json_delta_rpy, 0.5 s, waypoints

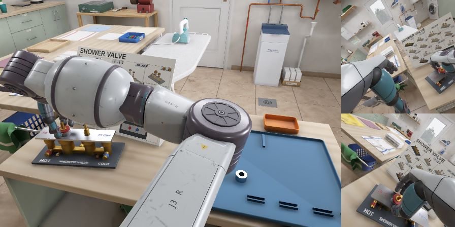R 732 135 110, 0 0 -100, 99 13 0, 45, tips 21 26 153, 34 91 155, 9 91 154. L 674 349 314, 0 0 -100, -100 0 0, 119, tips 21 14 152, 30 -130 154, 6 -130 154. Camera 165 -341 547, 84 19 -51, 22 -98 -1

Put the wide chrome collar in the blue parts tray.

{"right": {"position": {"x": 0.1, "y": -0.1, "z": -5.3}, "rotation": {"roll": 0.0, "pitch": 0.0, "yaw": -0.1}, "grip": 0.28, "thumb": {"thumb_x": 0.6, "thumb_y": 6.5, "thumb_z": 0.0}, "index": {"index_x": 0.0, "index_y": -6.5, "index_z": 0.0}, "middle": {"middle_x": 0.0, "middle_y": -3.5, "middle_z": 0.0}}, "left": {"position": {"x": -0.3, "y": 0.0, "z": 0.1}}}
